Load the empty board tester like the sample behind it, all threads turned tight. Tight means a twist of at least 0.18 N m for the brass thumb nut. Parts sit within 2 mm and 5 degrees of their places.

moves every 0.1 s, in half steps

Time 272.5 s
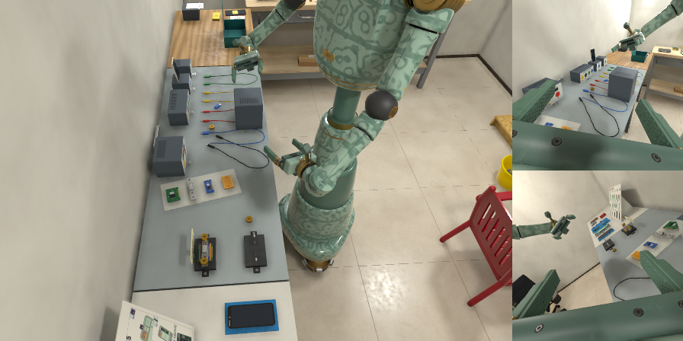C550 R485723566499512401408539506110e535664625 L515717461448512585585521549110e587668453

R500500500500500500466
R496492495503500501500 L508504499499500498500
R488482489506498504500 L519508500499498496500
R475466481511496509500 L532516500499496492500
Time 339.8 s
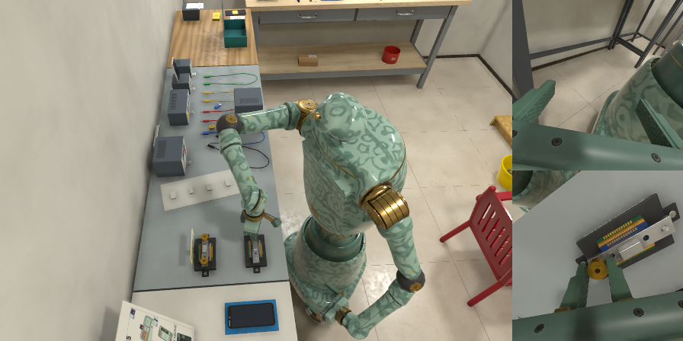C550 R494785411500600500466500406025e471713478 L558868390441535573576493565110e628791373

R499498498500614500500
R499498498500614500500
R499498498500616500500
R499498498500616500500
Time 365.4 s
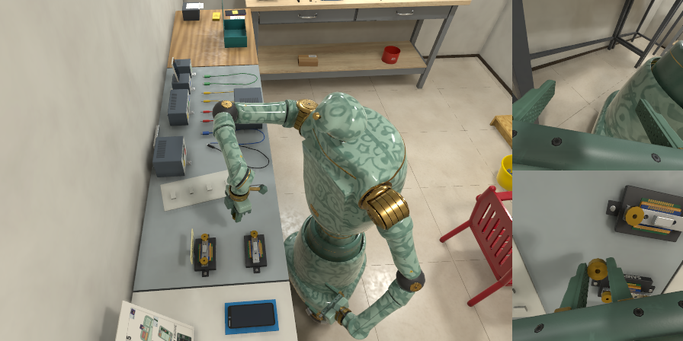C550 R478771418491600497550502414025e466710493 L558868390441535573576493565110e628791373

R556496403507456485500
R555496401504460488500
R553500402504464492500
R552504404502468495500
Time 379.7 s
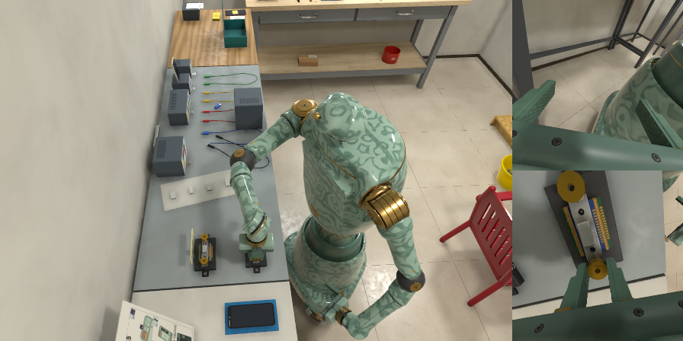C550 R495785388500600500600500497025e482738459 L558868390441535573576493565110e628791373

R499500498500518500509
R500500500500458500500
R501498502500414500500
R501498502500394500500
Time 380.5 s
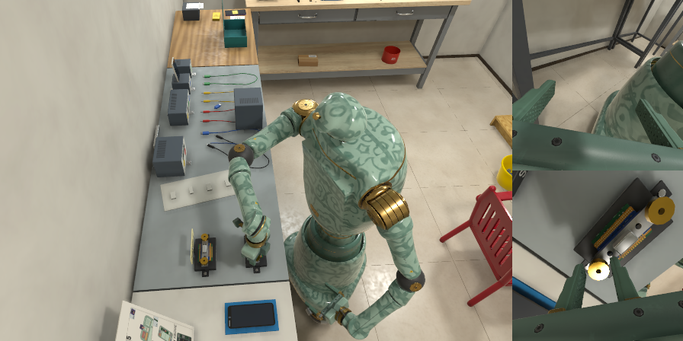C550 R495785387500600500541500591034e481731459 L558868390441535573576493565110e628791373

R503498501499388498500
R501500502500388500500
R500498500500388500500
R500498500500386500500
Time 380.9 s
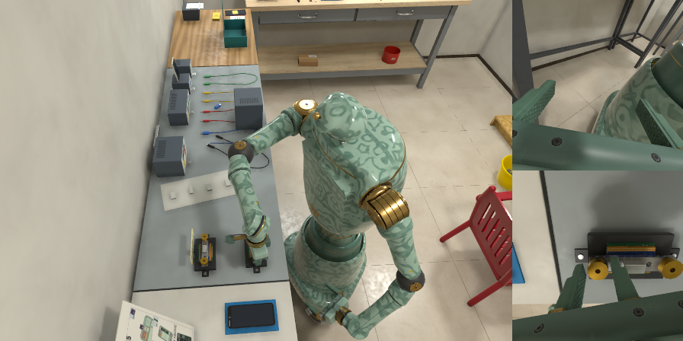C550 R495785387500600500460500592034e481727459 L558868390441535573576493565110e628791374

R500498500498386501500
R501498502497388499500
R501498502500388500500
R500500500500386500500
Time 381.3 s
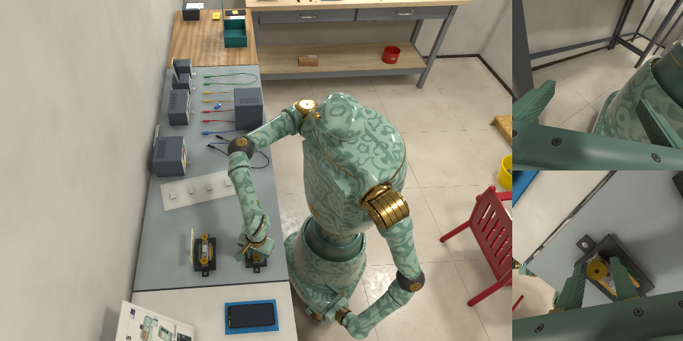C550 R495785388500600500405500532034e481722459 L558868390441535573576493565110e628791374

R502500499500386500500
R501500502500388500500e500492500
R501498502500388500500
R500498500500388500500
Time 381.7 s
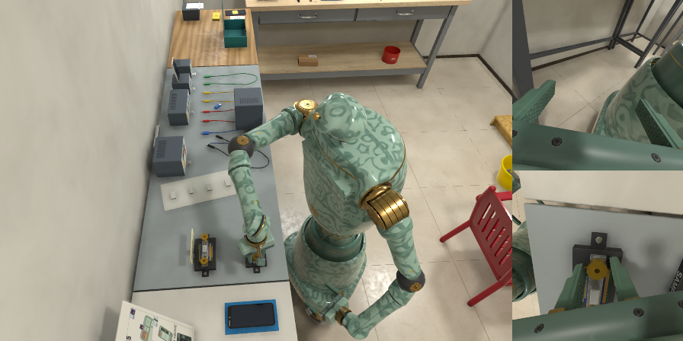C550 R495785388500600500412500452034e482720458 L558868390441535573576493565110e628791373

R500498500500388500500
R500498500500386500500
R500498500499386498500
R503500501499388498500
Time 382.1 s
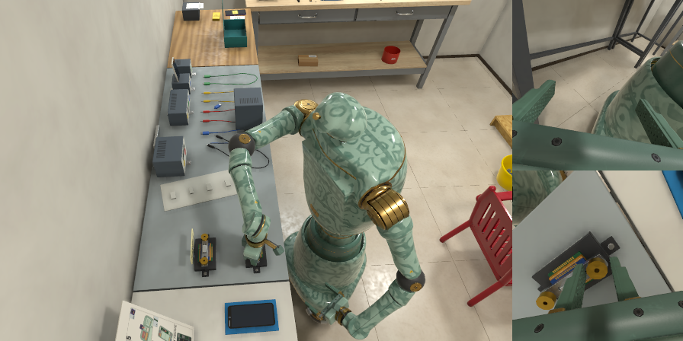C550 R495785387500600500477500403034e482717458 L559868390441535573576493565110e628791373

R501500502500388500500
R500498500500386500500
R500498500500386500500
R500500500500390500500
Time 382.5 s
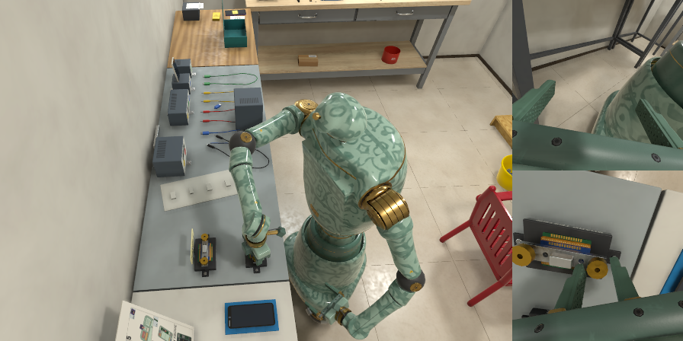C550 R495785387500600500548500412034e483714457 L558868390441535573576493565110e628791373

R503500501500404500500
R500498500500424500466
R501498502500456500500
R501500502500484500500
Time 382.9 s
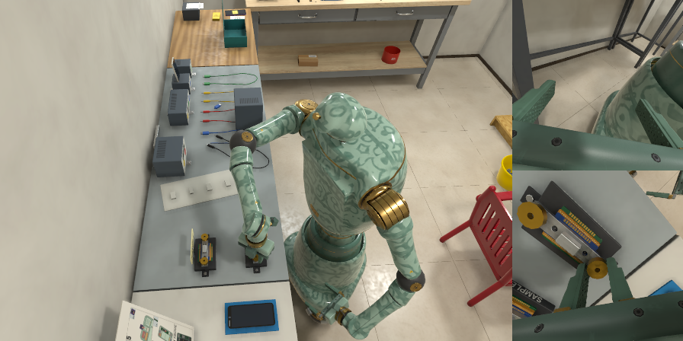C550 R495785387500600500587500450026e484713457 L558868390441535573576493565110e628791373

R501500502
hold
hold
R501500502500530500500
R501500502500562500500e495512504
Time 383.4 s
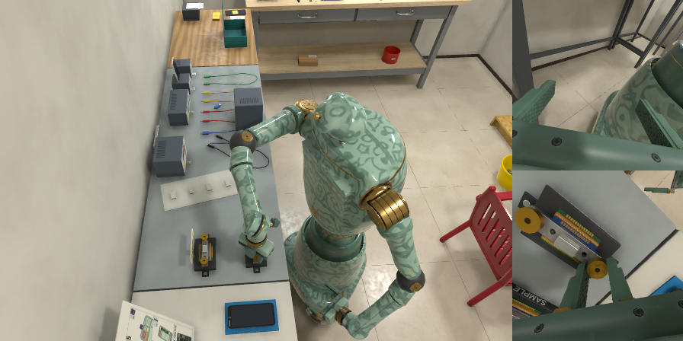C550 R495785387500600500583500444026e484713457 L558868390441535573576493565110e628791373

R501500502500588500500
R501500502500602500500
R501500502500610500500
R500500500500612500500
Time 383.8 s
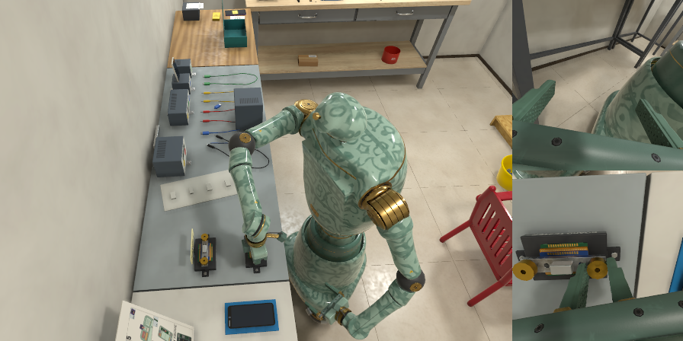C550 R495785388500600500516500401026e483715458 L558868390441535573576493565110e628791373

R502500499500612500500
R502500499500612500500
R502500499500612500500
R502500499500612500500e496518501
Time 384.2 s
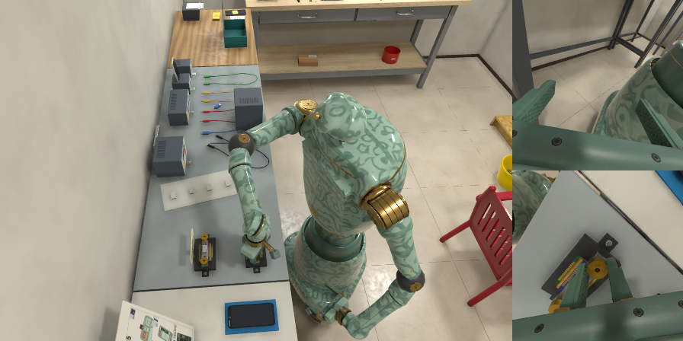C550 R495785388500600500439500421026e482717458 L558868390441535573576493565110e628791373

R502500499500612500500
R502500499500612500500
R499500498500612500500
R499500498500612500500
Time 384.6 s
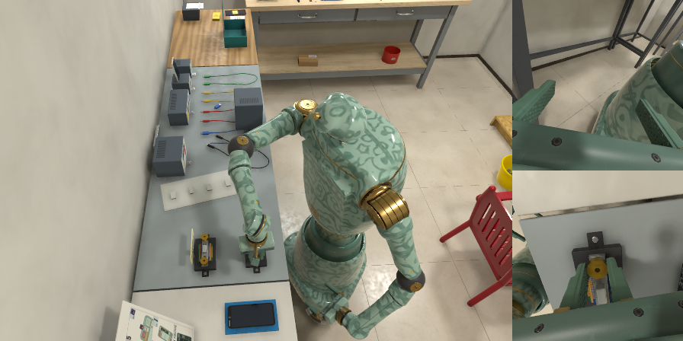C550 R495785388500600500400500492026e482720458 L558868390441535573576493565110e628791373

R499500498500612500500
R499500498500612500500
R499500498500612500500
R499500498500612500500e499524503
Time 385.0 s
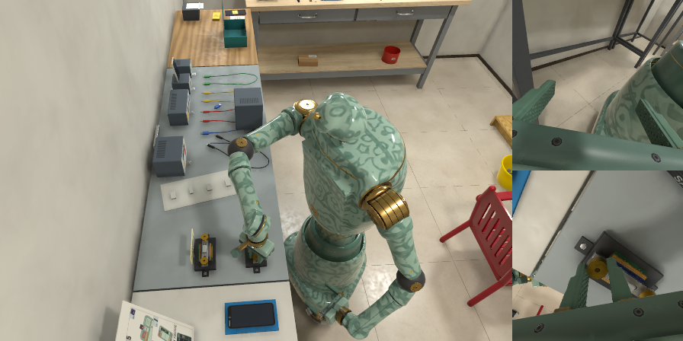C550 R496785388500600500426500567026e481723458 L559868390441535573576493565110e628791373

R499500498500612500500
R497500499500608500500
R497500499500582500500
R497500499500554500500
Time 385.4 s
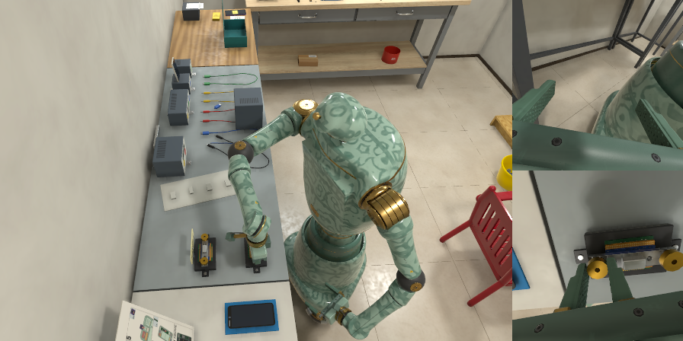C550 R496785388500600500485500599026e481727459 L559868390441535573576493565110e628791373

R497500499500540500500
R497500499500538500500
R497500499500536500500
R497500499500542500500
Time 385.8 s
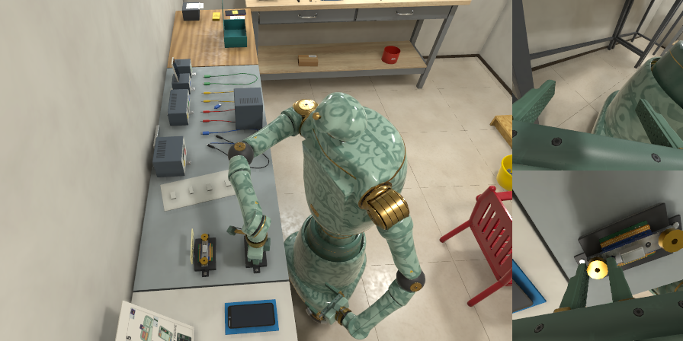C550 R496785388501600500513500599026e481729459 L559868390441535573576493565110e628791373

R497500499500568500500
R498500501500594500500
R498500501501608502500
R498500501501612502500e506528498
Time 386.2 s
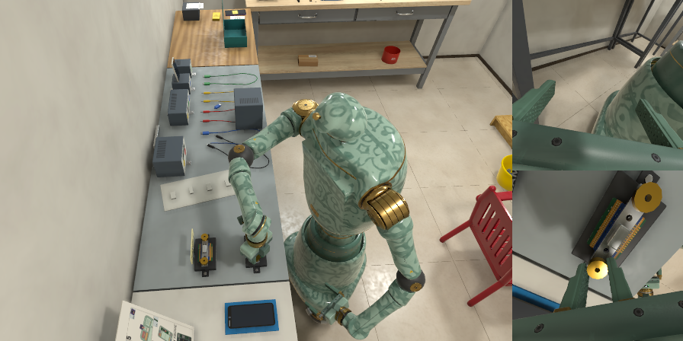C550 R496785387500600500573500568026e481732459 L559868390441535573576493565110e628791373

R498500501500612500500
R498500501500610500500
R498500501500596500500
R498500501500572500510
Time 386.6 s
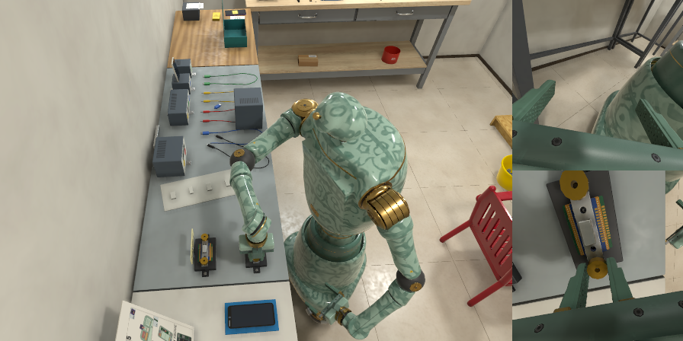C550 R495785387500600500600500501031e482737459 L559868390441535573576493565110e628791374

R498500501500514500508
R501500502500456500500
R503498501500416500500
R503498501500396500500
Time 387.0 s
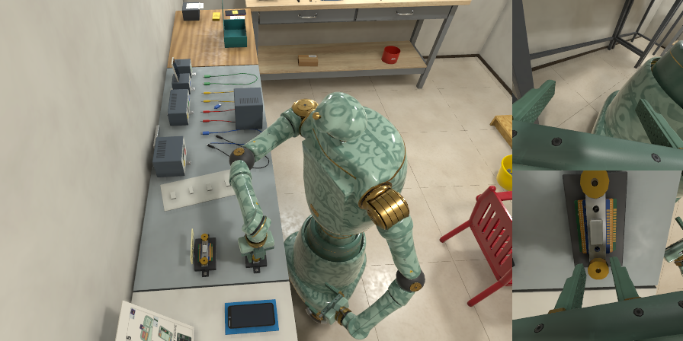C550 R495785388500600500596500527034e482736459 L558868390441535573576493565110e628791373

R500498500500388500500
R500498500500386500500
R500498500500388500500
R501500502499388498500e498486501
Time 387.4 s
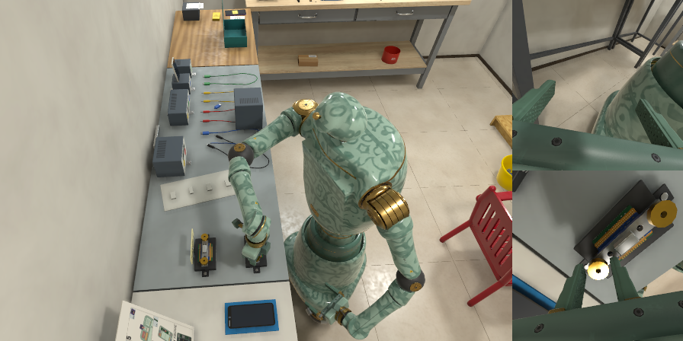C550 R495785387500600500537500593034e481730459 L558868390441535573576493565110e628791374

R500500500499388498500
R500500500500386500500
R502498499498386501500
R503498501498386501500
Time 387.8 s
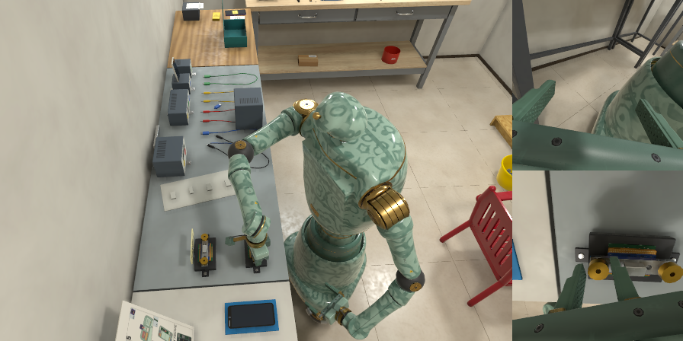C550 R495785387500600500455500589034e481726459 L558868390441535573576493565110e628791374

R501498502500388500500
R501500502500392500500
R500498500500418500500
R500498500500446500500
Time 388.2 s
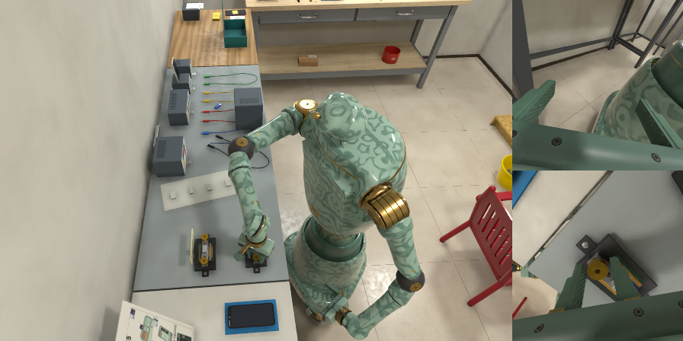C550 R495786387500600500411500545034e482722458 L558868390441535573576493565110e628791374

R500498500500460500500
R500500500500464500500
R500500500498464501500
R501498502498458501500
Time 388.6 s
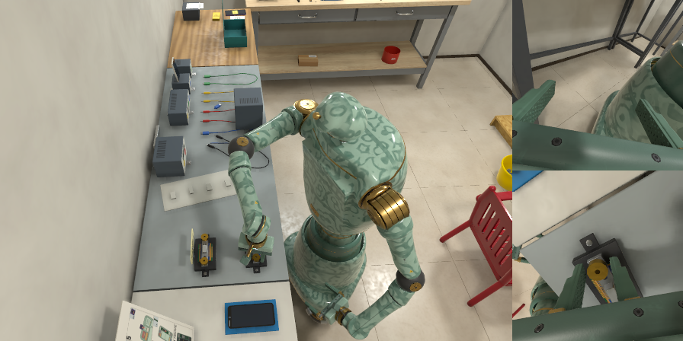C550 R495786387500600500402500518034e482721458 L558868390441535573576493565110e628791374

R501498502500432500500
R500498500500404500500e501496497
R500500500500392500500
R501500502500388500500
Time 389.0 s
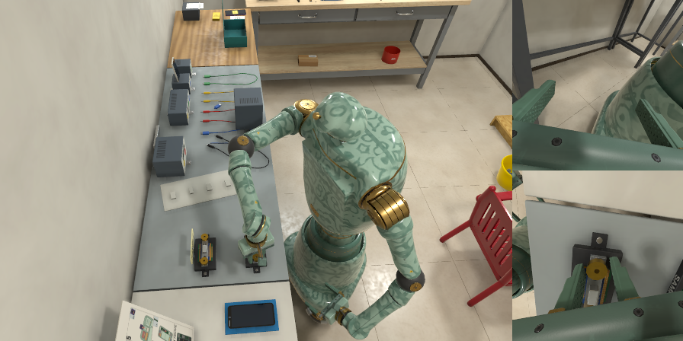C550 R495786387500600500415500448034e482720458 L558868390441535573576493565110e628791373

R501498502500386500500
R502498499500386500500
R502498499500388500500
R500500500500388500500
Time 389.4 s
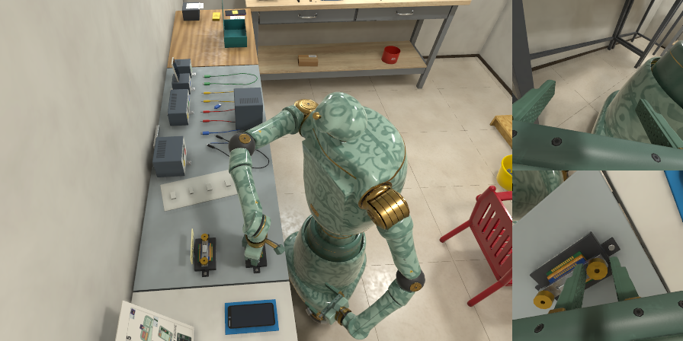C550 R495785387500600500481500402034e483716458 L558868390441535573576493565110e628791374

R501500502500388500500
R500498500500386500500
R501498502500386500500
R500498500500390500500
